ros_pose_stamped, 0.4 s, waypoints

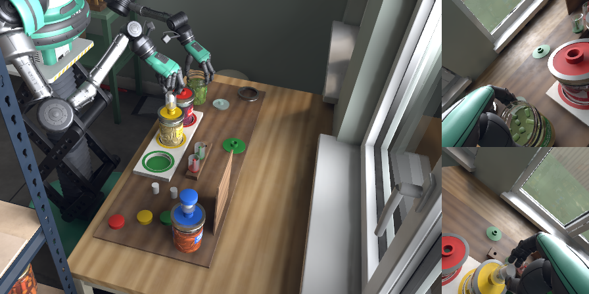R 418 -29 230, 6 0 -100, 100 0 6, 19, tips 15 29 124, 24 64 125, 7 64 125, -10 43 56, -22 41 51. L 430 247 123, 1 0 -100, -97 26 -1, 79, tips 15 0 125, 24 -93 126, 6 -94 126, -10 -40 66, -22 -39 59. Base. Camera 806 -1079 963, -14 74 -65, 97 25 7
right_pose: {position: {x: 0.4185, y: -0.0292, z: 0.2303}, orientation: {x: 0.708, y: 0.706, z: 0.019, w: 0.021}}
right_gripper: {position: 0.0194}
right_thumb: {thumb_x: 0.0148, thumb_y: 0.0294, thumb_z: 0.1240}
right_index: {index_x: 0.0240, index_y: 0.0635, index_z: 0.1251}
right_middle: {middle_x: 0.0066, middle_y: 0.0641, middle_z: 0.1252}
right_ring: {ring_x: -0.0101, ring_y: 0.0431, ring_z: 0.0558}
right_little: {little_x: -0.0218, little_y: 0.0414, little_z: 0.0510}
left_pose: {position: {x: 0.4299, y: 0.2467, z: 0.1234}, orientation: {x: -0.608, y: 0.794, z: -0.003, w: 0.001}}
left_gripper: {position: 0.0790}
left_thumb: {thumb_x: 0.0151, thumb_y: 0.0004, thumb_z: 0.1247}
left_index: {index_x: 0.0237, index_y: -0.0931, index_z: 0.1258}
left_middle: {middle_x: 0.0060, middle_y: -0.0941, middle_z: 0.1256}
left_ring: {ring_x: -0.0098, ring_y: -0.0405, ring_z: 0.0657}
left_little: {little_x: -0.0216, little_y: -0.0395, little_z: 0.0590}
base: {forward: 0.0000, left: 0.0000, turn_left: 0.000}

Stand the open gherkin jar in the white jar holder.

right_pose: {position: {x: 0.4245, y: -0.0766, z: 0.2318}, orientation: {x: 0.741, y: 0.671, z: 0.016, w: 0.019}}
right_gripper: {position: 0.0529}
right_thumb: {thumb_x: 0.0148, thumb_y: 0.0132, thumb_z: 0.1240}
right_index: {index_x: 0.0240, index_y: 0.0811, index_z: 0.1252}
right_middle: {middle_x: 0.0066, middle_y: 0.0807, middle_z: 0.1252}
right_ring: {ring_x: -0.0100, ring_y: 0.0411, ring_z: 0.0609}
right_little: {little_x: -0.0209, little_y: 0.0391, little_z: 0.0562}
left_pose: {position: {x: 0.4304, y: 0.2465, z: 0.1236}, orientation: {x: -0.607, y: 0.795, z: -0.003, w: 0.001}}
left_gripper: {position: 0.0595}
left_thumb: {thumb_x: 0.0170, thumb_y: -0.0339, thumb_z: 0.1224}
left_index: {index_x: 0.0227, index_y: -0.0755, index_z: 0.1260}
left_middle: {middle_x: 0.0059, middle_y: -0.0783, middle_z: 0.1244}
left_ring: {ring_x: -0.0098, ring_y: -0.0404, ring_z: 0.0604}
left_little: {little_x: -0.0202, little_y: -0.0395, little_z: 0.0550}
